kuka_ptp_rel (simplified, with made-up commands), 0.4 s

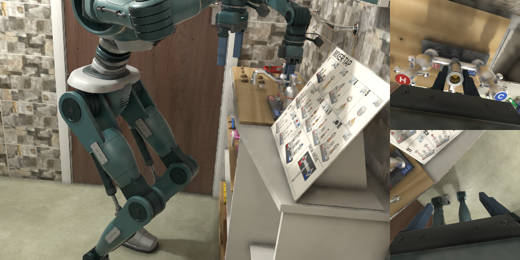R joints 90 37 -71 112 -83 107 -104, 398 -125 968, 0 0 -100, 0 -100 0, 110. L joints 99 34 -106 89 97 -79 74, 511 164 855, 1 -1 -100, 36 -93 1, 34. Torso joints 306. Base. Camera 751 -1166 1204, -36 85 -38, 91 41 7

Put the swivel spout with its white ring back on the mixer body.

L: PTP_REL {A1 -0.98, A2 -0.12, A3 -0.28, A4 -0.13, A5 -0.75, A6 0.87, A7 0.10}
L: GRIP(22.6)
